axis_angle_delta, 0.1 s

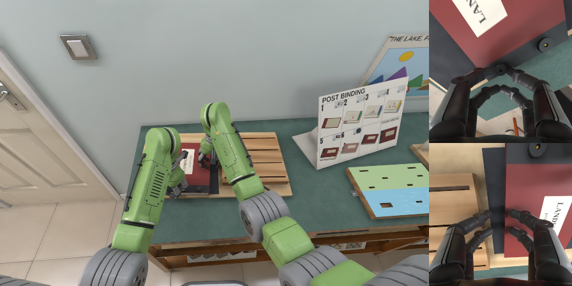R 563 -5 51, 0 4 -100, 2 100 4, 28, tips 18 -22 147, 18 22 147, -18 22 147, -18 -22 146. L 445 137 56, -6 4 -100, -57 -82 0, 17, tips 19 16 147, 18 -17 147, -18 -7 144, -18 7 144. Base. Camera 108 -2 730, 63 -2 -77, -2 -100 0

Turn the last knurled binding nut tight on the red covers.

right position: -0.1 0.0 -0.4; rotation: -0.76 0.64 -0.06 0.4; gripper: 3.1; thumb: 0.0 0.1 0.0; index: 0.0 0.2 0.1; middle: 0.0 0.4 0.1; ring: 0.0 0.1 0.0
left position: 0.0 0.0 0.0; rotation: -0.01 0.04 1.00 1.5; gripper: 2.0; thumb: 0.0 0.2 0.0; index: 0.0 -0.2 0.0; middle: 0.0 -0.2 0.0; ring: 0.0 0.2 0.0
base: 0.0 0.0 0.0
